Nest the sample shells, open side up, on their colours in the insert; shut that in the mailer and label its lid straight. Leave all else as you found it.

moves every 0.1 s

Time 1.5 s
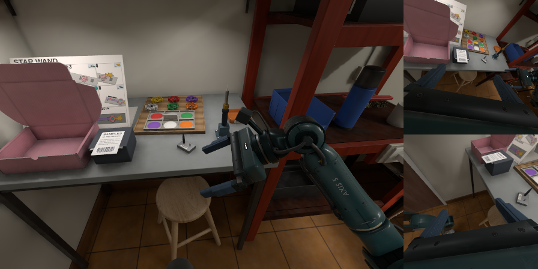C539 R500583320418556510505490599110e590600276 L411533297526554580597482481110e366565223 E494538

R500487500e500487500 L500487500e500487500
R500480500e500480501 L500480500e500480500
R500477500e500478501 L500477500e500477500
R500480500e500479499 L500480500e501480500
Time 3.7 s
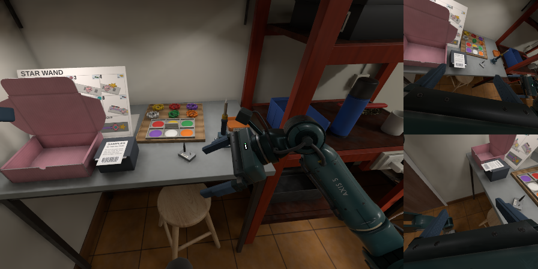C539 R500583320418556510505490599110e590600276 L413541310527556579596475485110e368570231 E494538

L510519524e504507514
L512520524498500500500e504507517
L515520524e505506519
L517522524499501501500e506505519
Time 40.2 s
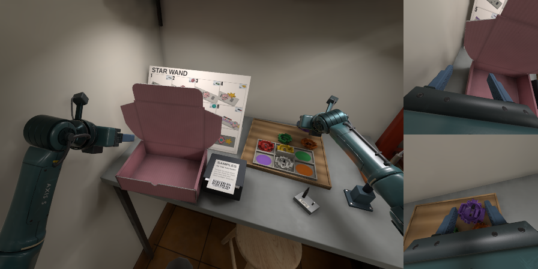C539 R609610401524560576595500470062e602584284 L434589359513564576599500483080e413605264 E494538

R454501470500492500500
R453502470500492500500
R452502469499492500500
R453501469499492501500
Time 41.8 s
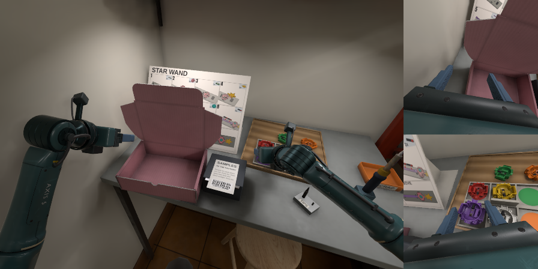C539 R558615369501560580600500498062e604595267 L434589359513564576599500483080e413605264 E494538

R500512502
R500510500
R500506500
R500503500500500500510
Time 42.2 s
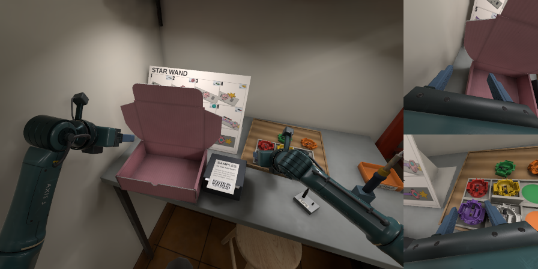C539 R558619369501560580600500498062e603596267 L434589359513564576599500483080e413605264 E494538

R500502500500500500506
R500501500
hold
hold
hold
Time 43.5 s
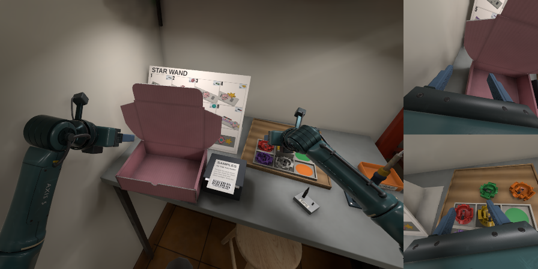C539 R574611385511562578599500487071e602591276 L434589359513564576599500483080e413605264 E494538

R533504532499506500500
R531507529499505500500
R524510522
R516510515
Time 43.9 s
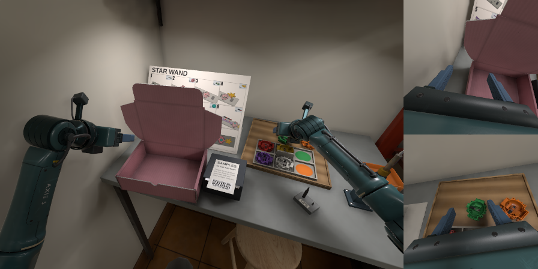C539 R587614397516563576598500480074e599588283 L434589359513564576599500483080e413605264 E494538

R508506508
hold
R500500500
hold
hold
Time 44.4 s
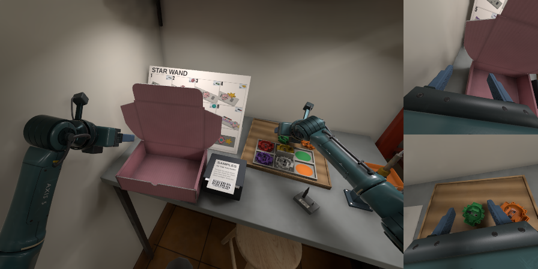C539 R589615399516563576598500480074e598588284 L434589359513564576599500483080e413605264 E494538

hold
R500506500
R500511500
R500513500
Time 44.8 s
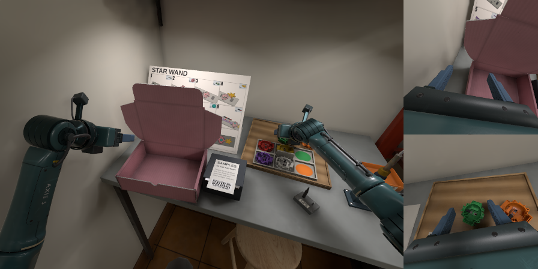C539 R589618399516563576598500480074e598588284 L434589359513564576599500483080e413605264 E494538

R500511500
R500507500
R500503500
R500501500
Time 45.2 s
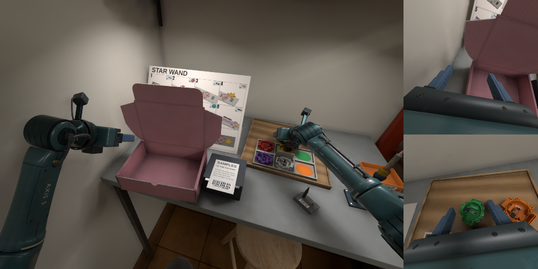C539 R589621399516563576598500480074e597589283 L434589359513564576599500483080e413605264 E494538

hold
R500500500500501500473
hold
R500500500500500500500
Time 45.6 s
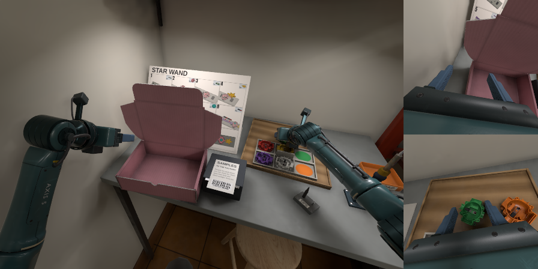C539 R589621399516563576598500479059e597589283 L434589359513564576599500483080e413605264 E494538

hold
hold
hold
hold
R500500500500500500490
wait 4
R500488499
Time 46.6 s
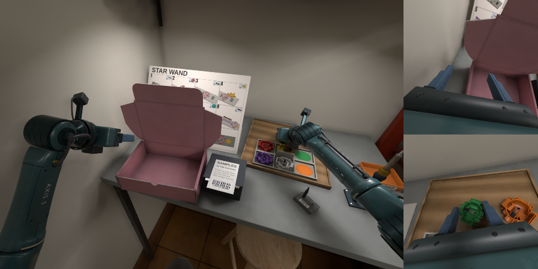C539 R589621398516563576598500479055e597589283 L434589359513564576599500483080e413605264 E494538

R501478495e506497498
R507477481500502500500e514499487
R512485466500504500500
R516492456500506500500
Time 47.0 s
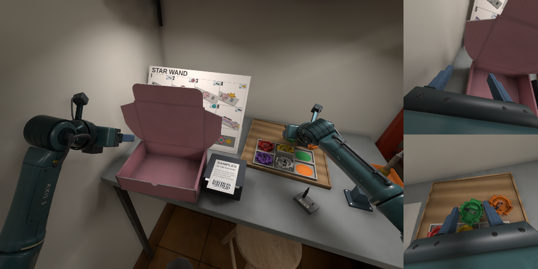C539 R591613391518563576597500476055e603589277 L434589359513564576599500483080e413605264 E494538

R517498453500506500500
R513504461500504500500
R509507473
R505505486
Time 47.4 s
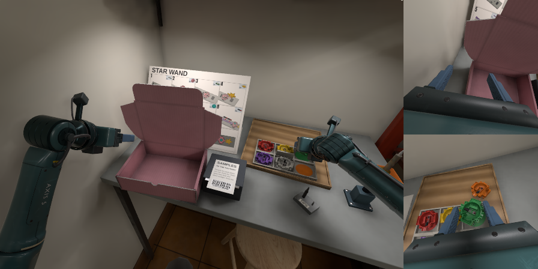C539 R597614373523563575596500471055e613587264 L434589359513564576598500483080e413605264 E494538

hold
hold
R500501500
R500502500
R502507500
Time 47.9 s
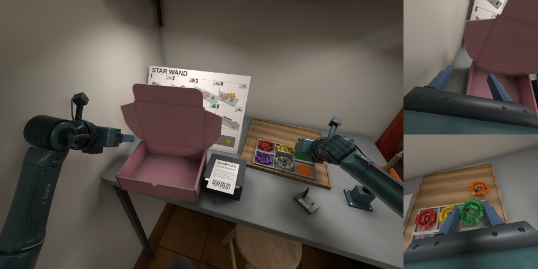C539 R597614373523563574596500471055e614587263 L434589359513564576599500483080e413605264 E494538

R503512501
R503513501
R501511500
R500507499
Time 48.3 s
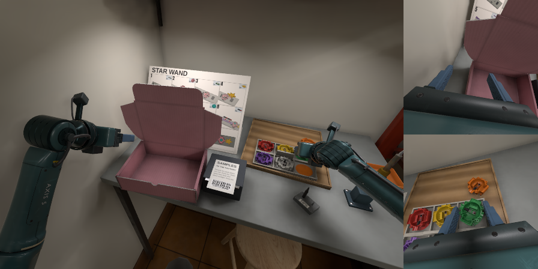C539 R598619373523563574596500471055e613588262 L434589359513564576599500483080e413605264 E494538

R499503500500500500510
R500501500500500500506
hold
R500500500
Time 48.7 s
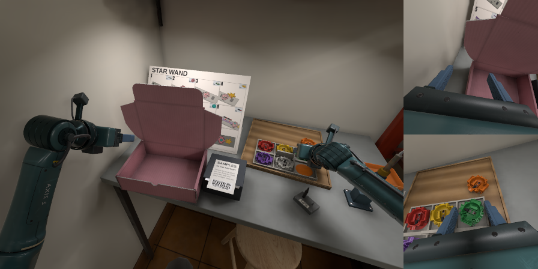C539 R598620373523563574596500471061e613588262 L434589359513564576599500483080e413605264 E494538

hold
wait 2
R500491501e499500501
R502483503499501500505
R508484512498501501500
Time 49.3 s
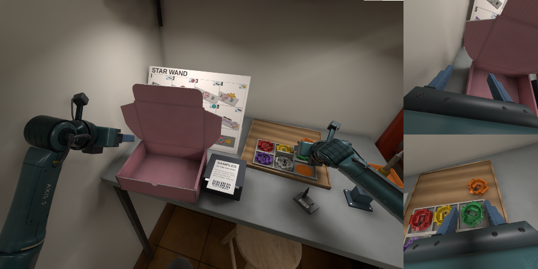C539 R598618374523563574596500471061e613588263 L434589359513564576599500483080e413605264 E494538

R516490522496502501510
R521498529495502502500
R522503530494503502500
R518505525495502501500
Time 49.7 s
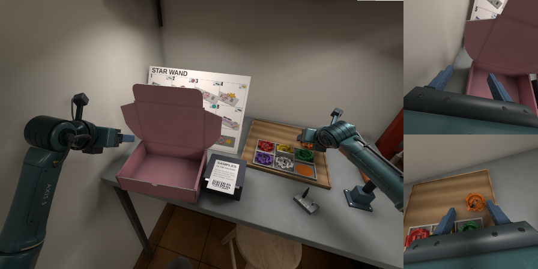C539 R606615383524568570595500468071e609585274 L434589359513564576599500483080e413605264 E494538

R513503518497501501500
R507502509
R502500502500501500503
hold
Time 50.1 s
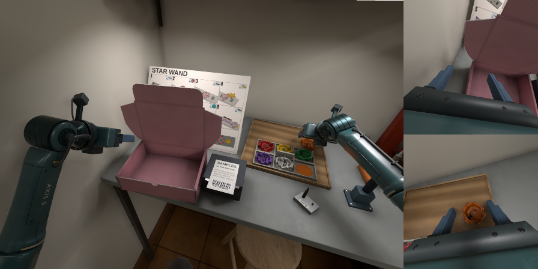C539 R610616390524571566594500466072e606584279 L434589359513564576599500483080e413605264 E494538

hold
R500501500
hold
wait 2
R500506500
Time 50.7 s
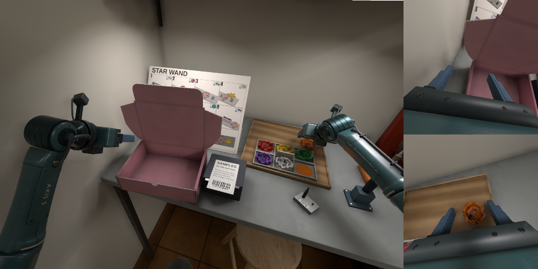C539 R610616389524571566594500466074e606584279 L434589359513564576599500483080e413605264 E494538

R501511500
R501513500
R501511500
R500508500
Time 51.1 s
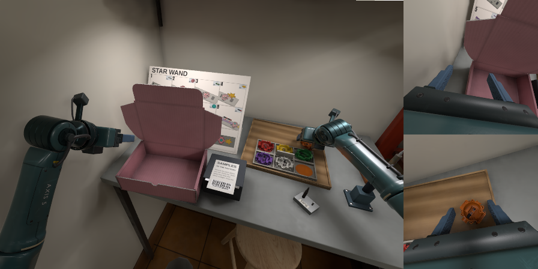C539 R610620390524571566594500466074e605585278 L434589359513564576599500483080e413605264 E494538

R500504500
hold
hold
R500499500500500500473
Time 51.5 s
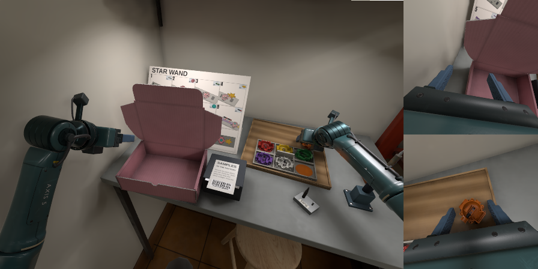C539 R610622390524571566594500466074e605586278 L434589359513564576599500483080e413605264 E494538

hold
hold
hold
hold
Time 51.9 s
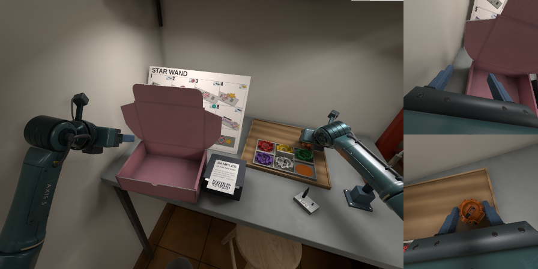C539 R610622390524571566594500466054e605586278 L434589359513564576599500483080e413605264 E494538

hold
hold
R500500500500500500490
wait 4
R500489499
R498478496
R490477483500499500500e511498488
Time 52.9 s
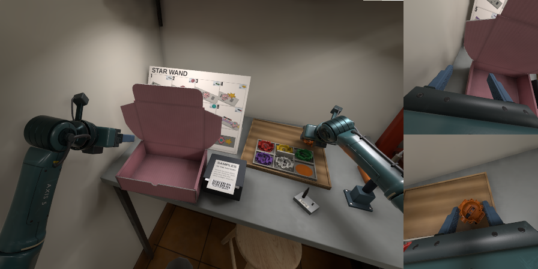C539 R610616388524571566594500466054e607584278 L434589359513564576599500483080e413605264 E494538

R481485469499498500500
R477492458500497500500
R474497454500497500500
R473501453
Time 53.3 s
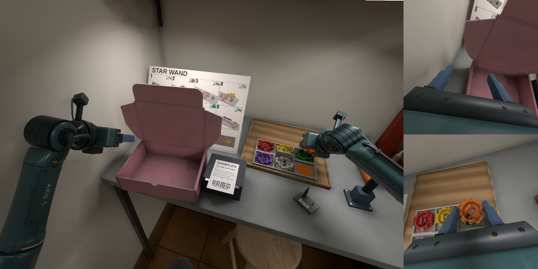C539 R599612370522571567595500469054e615584266 L434589359513564576598500483080e413605264 E494538

R474502455499498500500
R479505463e510498478
R486507475e505501484
R493506487e502501492
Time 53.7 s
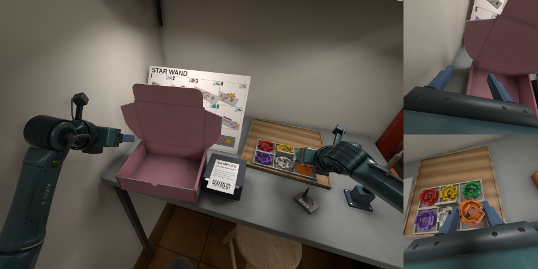C539 R591614357521571567596500471054e619583256 L434589359513564576599500483080e413605264 E494538

Re501500497
hold
hold
R501506500
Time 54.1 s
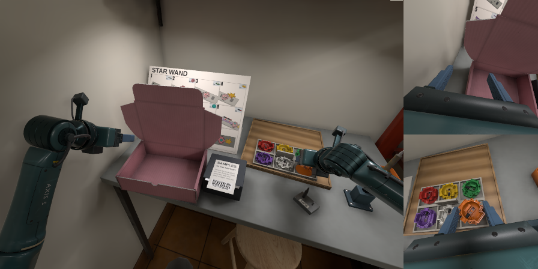C539 R591615356521571567596500471054e619583256 L434589359513564576599500483080e413605264 E494538

R502511500
R501513500
R500511500
R500507500
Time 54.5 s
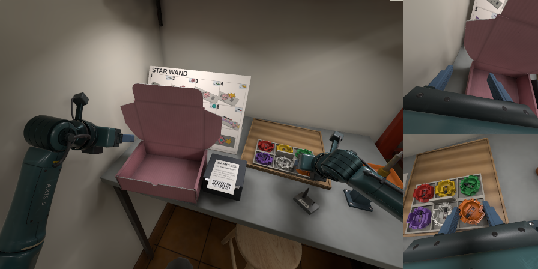C539 R591619356521571567596500471054e619584255 L434589359513564576599500483080e413605264 E494538

R500503500500500500510
R500501500500500500506
hold
hold
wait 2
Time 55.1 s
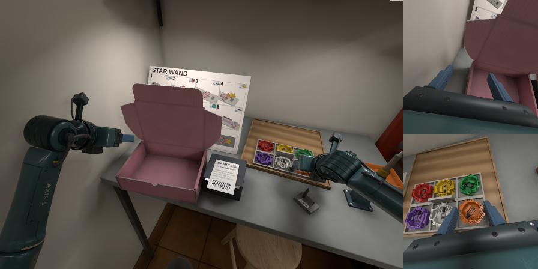C539 R591620356521571567596500471060e618584255 L434589359513564576599500483080e413605264 E494538

R500490500
R498481502499500501505
R492479509496501502500
R484483518491503503511
